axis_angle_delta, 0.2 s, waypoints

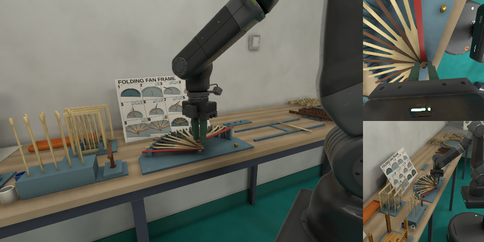R 438 20 59, 0 0 -100, -100 7 0, 21. Base. Camera 97 425 266, 70 -67 -27, -70 -71 -6

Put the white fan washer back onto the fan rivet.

gripper: 2.8
base: 0.0 0.0 0.0
